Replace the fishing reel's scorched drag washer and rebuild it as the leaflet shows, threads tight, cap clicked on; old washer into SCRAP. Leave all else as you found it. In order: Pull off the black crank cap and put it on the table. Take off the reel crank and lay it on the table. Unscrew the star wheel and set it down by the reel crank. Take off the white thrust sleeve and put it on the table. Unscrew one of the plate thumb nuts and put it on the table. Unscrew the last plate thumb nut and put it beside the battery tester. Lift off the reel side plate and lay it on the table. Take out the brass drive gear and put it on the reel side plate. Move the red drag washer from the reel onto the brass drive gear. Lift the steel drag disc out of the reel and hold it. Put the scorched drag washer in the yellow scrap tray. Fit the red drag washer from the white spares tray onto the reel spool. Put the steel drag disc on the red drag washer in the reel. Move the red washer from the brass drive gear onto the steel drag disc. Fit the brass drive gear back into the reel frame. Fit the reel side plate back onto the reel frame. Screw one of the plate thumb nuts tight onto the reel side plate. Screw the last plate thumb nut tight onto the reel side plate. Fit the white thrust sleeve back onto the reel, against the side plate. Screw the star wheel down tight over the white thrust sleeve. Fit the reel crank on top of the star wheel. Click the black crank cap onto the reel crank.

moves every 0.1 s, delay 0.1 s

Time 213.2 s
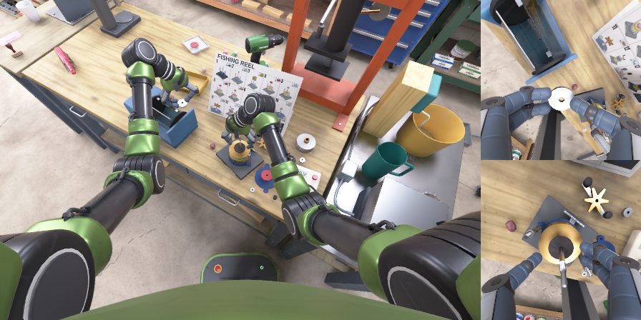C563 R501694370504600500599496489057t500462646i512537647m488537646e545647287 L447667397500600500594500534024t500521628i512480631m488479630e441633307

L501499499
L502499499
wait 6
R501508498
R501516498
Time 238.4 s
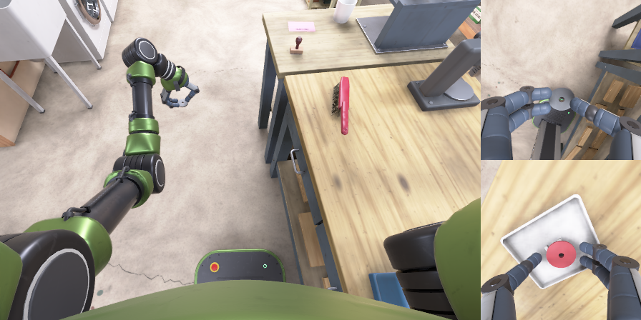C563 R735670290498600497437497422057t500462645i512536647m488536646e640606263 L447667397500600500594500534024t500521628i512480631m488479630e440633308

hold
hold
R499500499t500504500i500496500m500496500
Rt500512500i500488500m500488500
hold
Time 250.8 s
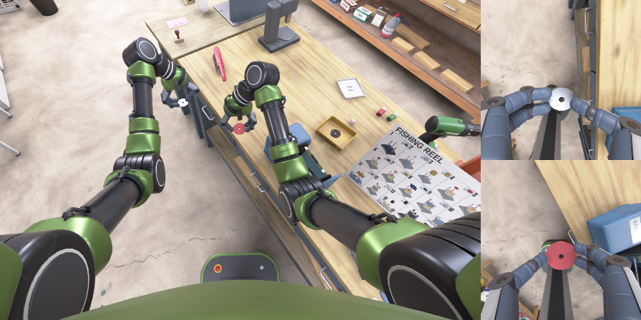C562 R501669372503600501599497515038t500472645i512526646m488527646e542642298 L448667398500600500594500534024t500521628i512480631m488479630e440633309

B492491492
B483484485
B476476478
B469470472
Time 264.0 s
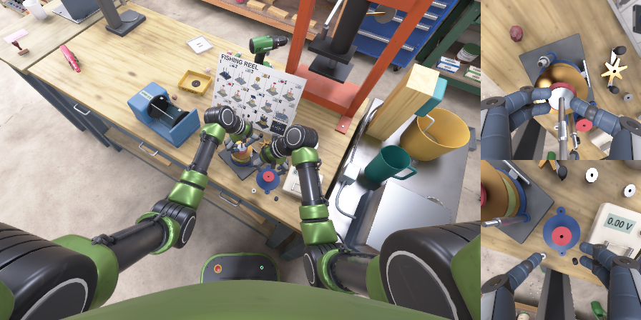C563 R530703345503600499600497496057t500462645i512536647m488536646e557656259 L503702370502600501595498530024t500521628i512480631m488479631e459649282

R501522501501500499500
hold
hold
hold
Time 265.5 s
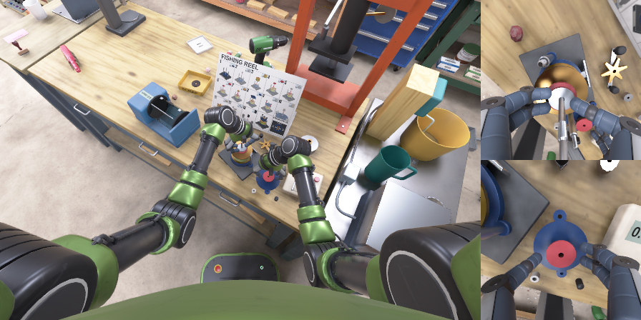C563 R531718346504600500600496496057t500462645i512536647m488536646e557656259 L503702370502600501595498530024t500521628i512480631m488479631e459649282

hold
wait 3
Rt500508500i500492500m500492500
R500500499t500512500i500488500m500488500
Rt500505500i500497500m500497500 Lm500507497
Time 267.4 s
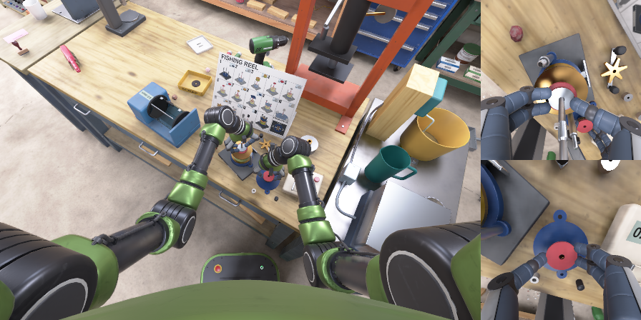C563 R531717346504600500600496496038t500472644i512527647m488528646e557656259 L503702370502600501595498530024t500521628i512480631m488479631e459649282

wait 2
Lt500496498i500503499m500504498
Lt500500499i500501500m500501500
Lt500502500i500498500m500498500
Lt500503500i500497500m500497500
Lt500505501i500494500m500494500
Lt500505501i500495500
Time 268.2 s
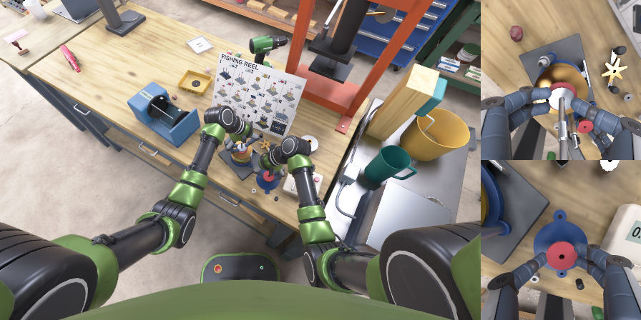C563 R531717346504600500600496496038t500472644i512527647m488528646e557656259 L503702370502600501595498530028t500523628i512478631m488477631e459649282

hold
hold
L500495499
L500486499
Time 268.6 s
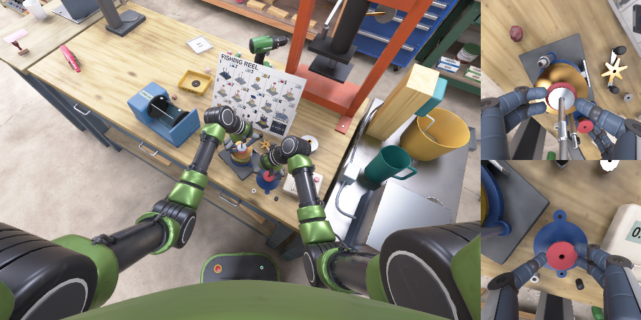C563 R531717346504600500600496496038t500472644i512527647m488528646e557656259 L503702370502600501595498530037t500527629i512474631m488473631e459649282

L500478498502502500500
L499474498506506499500
L499473497510510498500
L498474497514514497500
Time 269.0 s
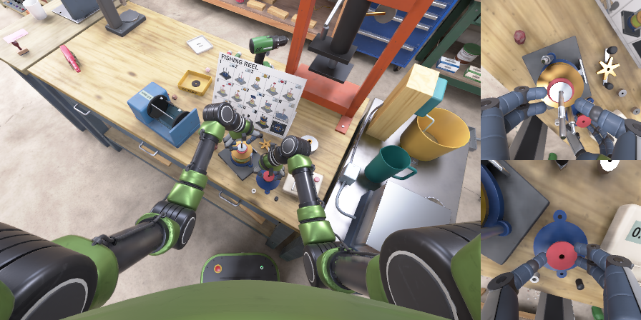C563 R531717346504600500600496496038t500472644i512527647m488528646e557656259 L503695370503600505597496525037t500527629i512474631m488473631e459649280

R499499499 L498475496517517496500
L497476495518518496500
L496476494519518495500
L494477494519518495500
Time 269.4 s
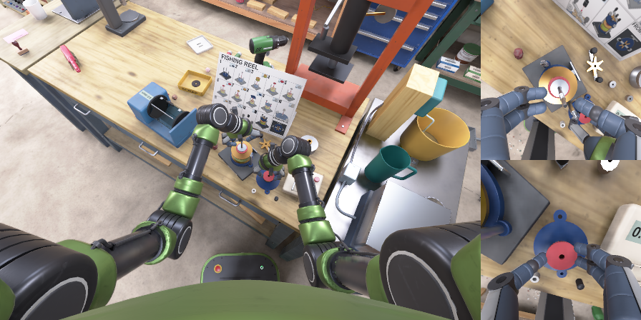C563 R531717346504600500600496496038t500472644i512527647m488528646e557656259 L503688369508598520599490508037t500527629i512474631m488473631e457651276

R500493499 L491480491519519495500
R499480499500501501500 L488483489519519496500
R497464501500501502500 L485489486519519496500
R494448504500500503500 L483497484519519496500
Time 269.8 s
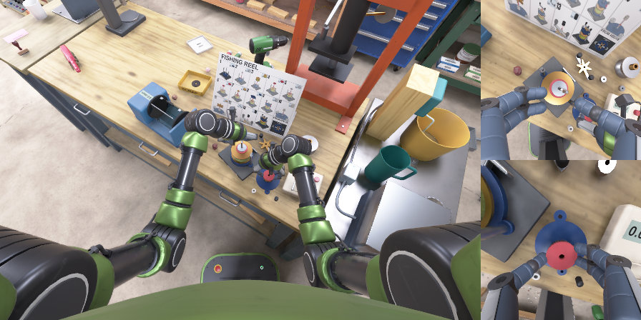C563 R531712346503600500600497495038t500472644i512527647m488528646e557656259 L500682367520590539597486483037t500527629i512474631m488473631e452654266

R488438510501500503500 L483505483519519496500
R481435516500500503500 L483510484519518495500
R472438524500500504500 L484513486519518495500
R465444530500500504500 L485516487519518495500
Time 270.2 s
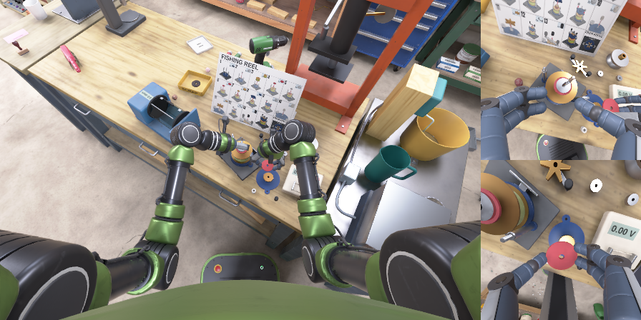C563 R526693351499600500600501495038t500472644i512527647m488528646e556655266 L495684363533579551591487461037t500527629i512474631m488473631e449656256

R459451536500500504500 L485517487519519496500
R455458539500500504500 L485517487519519496500
R455466539500500504500 L485517487520519496500
R458473535500500504500 L486517487520519495500
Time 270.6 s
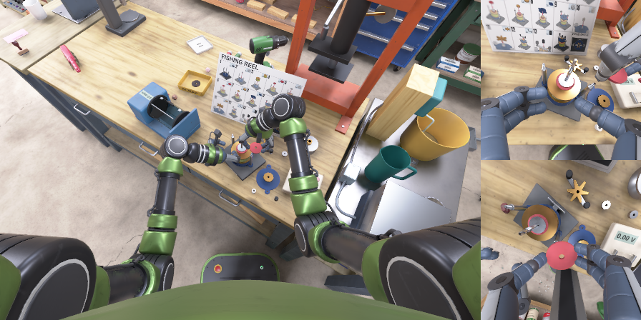C563 R513680362495600500600505495038t500472644i512527647m488528646e551651281 L491689359548566558581494441037t500527629i512474631m488473631e448656250

R466484528 L486516487519518496500
R478498518501500502500 L487515487518517496500
R489506509 L489513489515514497500
R496507503501500501500 L492510491512511497500
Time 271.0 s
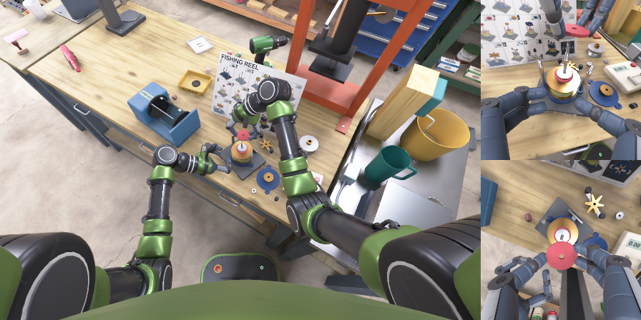C563 R504677369493600500600507495038t500472644i512527647m488528646e548648288 L487693356560553560569503428037t500527629i512474631m488473631e448657249

L495506494508508498500
hold
hold
hold
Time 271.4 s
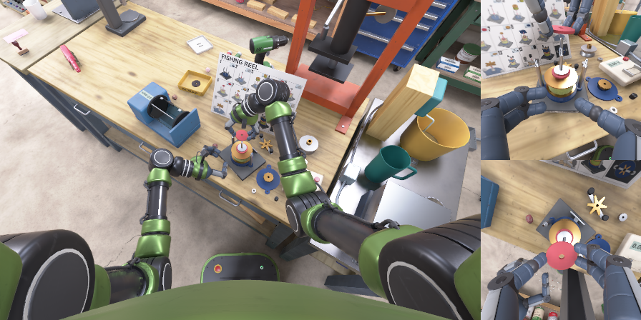C563 R503678370492600501600508495038t500472644i512527647m488528646e547647289 L486695354566547559563508423037t500527629i512474631m488473631e447657250

hold
hold
hold
hold
hold
L501500499
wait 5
R501503498
R501507498
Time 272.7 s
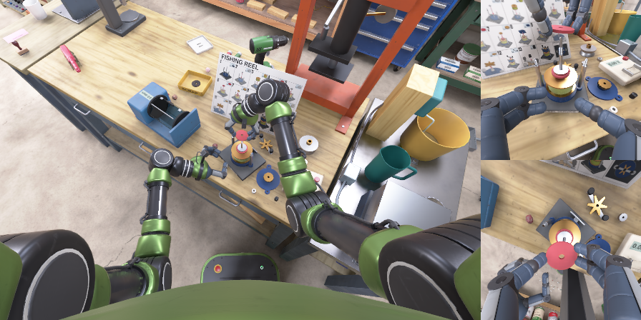C563 R503678370492600501600508495038t500472644i512527647m488528646e547647288 L486695354566547558563508423037t500527629i512474631m488473631e447657250

R502512498
R501514499
R501516499
R501517499
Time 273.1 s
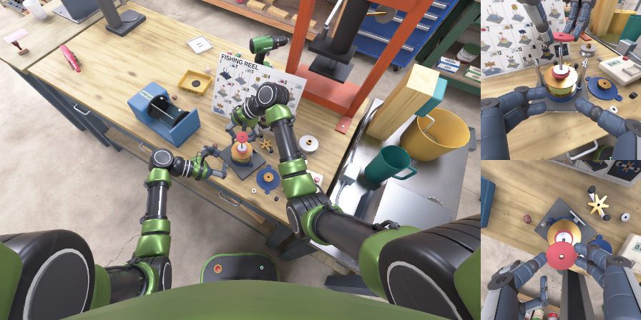C563 R504682370492600500600508495038t500472644i512527647m488528646e548648288 L486695354566547558563508423037t500527629i512474631m488473631e447657250

R501517499t500512497i500488496m500487496
R501516499
R501515499
R501516499
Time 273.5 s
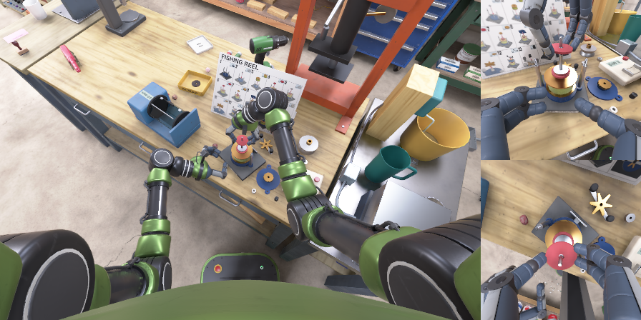C563 R504688370492600500600508495038t500471645i512526646m488527646e548648286 L486695354566547558563508423037t500527629i512474631m488473631e447657250

R500518499500500496500
R499521499500500493500
R498522499500500491500
R498522499500500491500
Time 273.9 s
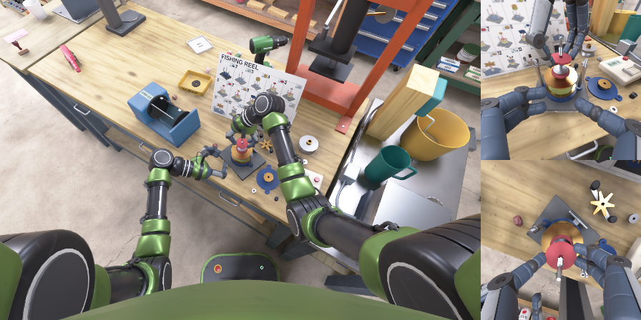C563 R504693370497600500600503495038t500471645i512526646m488526646e548648286 L486695354566547558563508423037t500527629i512474631m488473631e447657250

R499518499
R499512499
R500506499
hold
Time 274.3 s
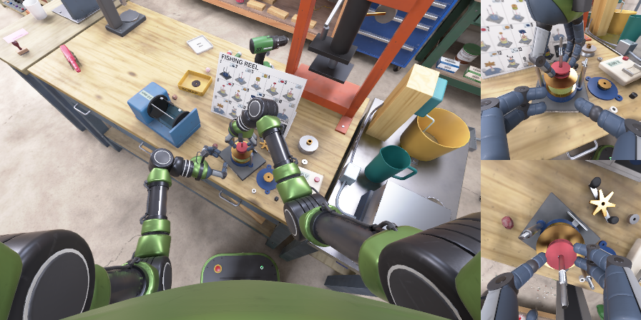C563 R503699370503600500600497495038t500471645i512526646m488527646e546648287 L486695354566547558563508423037t500527629i512474631m488473631e447657250

hold
R500500499
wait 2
Lt500503503i500498502m500498502
Lt500513511i500488510m500488510
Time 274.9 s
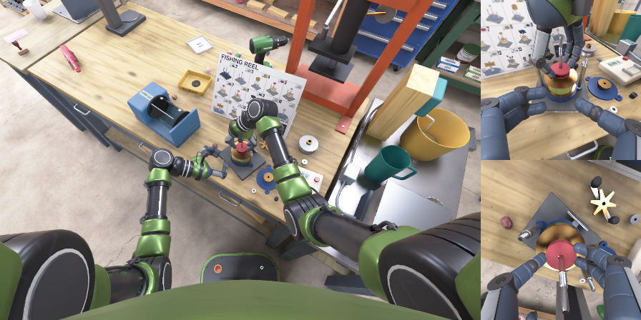C563 R503699370503600500600497495038t500471645i512526646m488527646e546648287 L486695354566547558563508423038t500528630i512473632m488473631e447657250

Lt500530517i500471516m500471516
Lt500539513i500465513m500465513
Ri500490498m500489497 Lt500532505i500470506m500470506
Lm500484501
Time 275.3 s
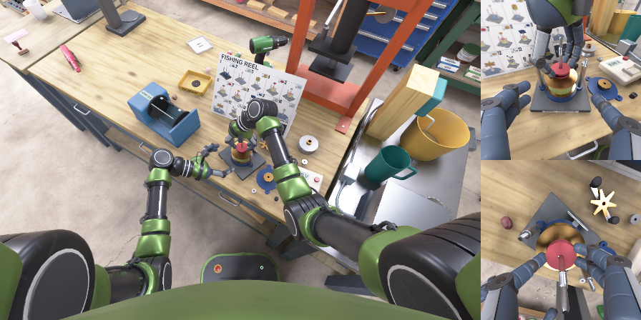C563 R503699370503600500600497495038t500471645i512526646m488527646e546648287 L486695354566547558563508423114t500567647i512436648m488436648e447657250

Lt500508499i500490499m500490499
hold
Li500497499
R500499499t500507499i500495499m500494499 L502503501t500495500i500506500m500504500
R500498499t500501500i500499500m500499500 L507510505t500490500i500509500
